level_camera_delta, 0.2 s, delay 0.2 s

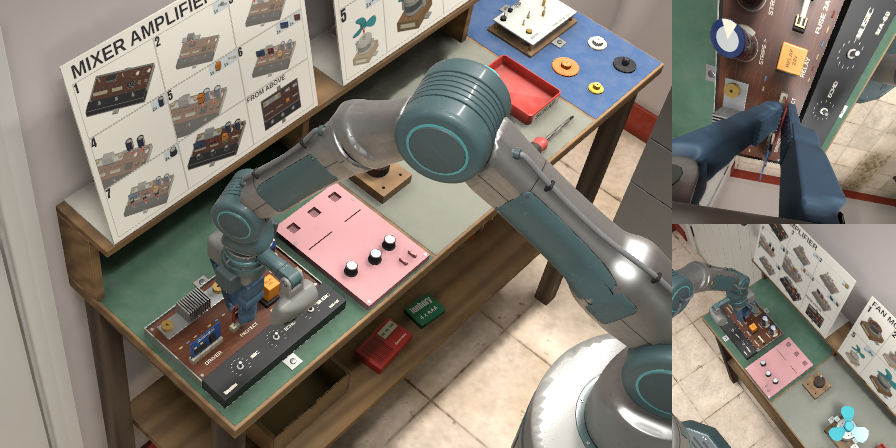R -23 1389 957, 1 100 0, 73 0 -69, 4. Base. Camera 1429, 6 77 63, 100 -8 0

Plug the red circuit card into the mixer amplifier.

R500514500500500500496 B500500500
